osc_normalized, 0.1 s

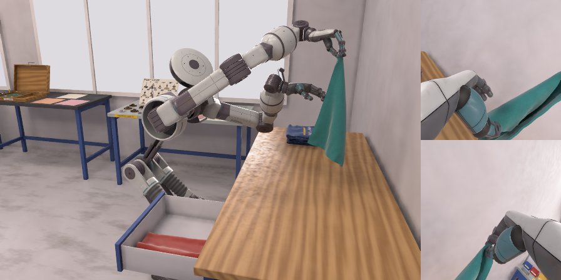R 913 53 1461, 53 -32 -78, 68 -38 62, 0, tips 21 47 154, 30 67 156, 5 64 154. L 815 142 1235, 76 -58 -31, -61 -79 0, 68, tips 22 -14 153, 30 -102 155, 6 -102 155. Base. Camera 1033 -1717 1587, -38 87 -31, 92 40 0

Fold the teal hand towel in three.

[0.000, 0.000, 0.000, 0.000, 0.000, 0.000, 1.00, 0.000, 0.000, 0.000, 0.000, 0.000, 0.000, 0.000, 0.000, 0.000, 0.000, 0.000, 0.000, 0.000, 0.000, 0.000, -0.14, 0.000, 0.000, 0.000, 0.000, 0.000, 0.000, 0.000, 0.000, 0.000, 0.000, 0.000, 0.000]
